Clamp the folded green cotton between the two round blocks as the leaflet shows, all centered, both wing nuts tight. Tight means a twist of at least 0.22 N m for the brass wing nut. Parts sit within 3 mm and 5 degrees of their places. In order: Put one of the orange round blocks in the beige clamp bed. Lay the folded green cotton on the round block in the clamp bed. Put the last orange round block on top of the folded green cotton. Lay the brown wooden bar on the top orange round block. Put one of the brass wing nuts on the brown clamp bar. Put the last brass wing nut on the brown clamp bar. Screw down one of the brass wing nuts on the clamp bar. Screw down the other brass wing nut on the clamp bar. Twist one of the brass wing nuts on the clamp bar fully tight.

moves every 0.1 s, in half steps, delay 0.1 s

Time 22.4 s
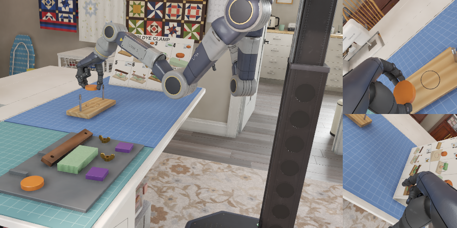C519 R540565625500600500404500528072t515488623i515605624m506543575r491540566l479539560e580575577 L426576551501600500594499465042t515485624i524428625m506428625r490458556l478458551e509556500

L493516562
L496516540
L498510518
hold
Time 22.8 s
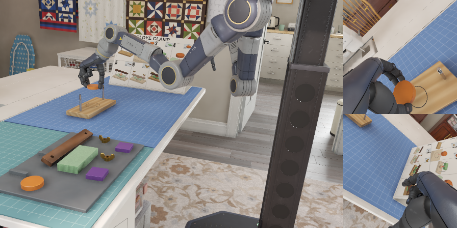C519 R540565625500600500404500528072t515488623i515605624m506543575r491540566l479539560e580575577 L425579562500600500594500465042t515485624i524428625m506428625r490458556l478458551e507552504

hold
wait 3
L501502496
hold
hold
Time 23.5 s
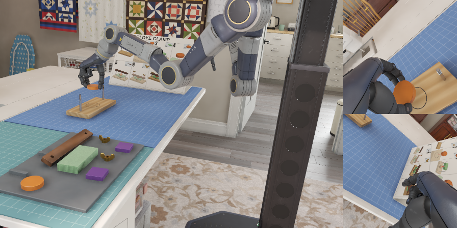C519 R540565625500600500404500528072t515488623i515605624m506543575r491541566l479539560e580575577 L425579561500600500594500465042t515485624i524428625m506428625r490458556l478458551e507552504

L503500496
hold
L500506498
L499518496
L497532495
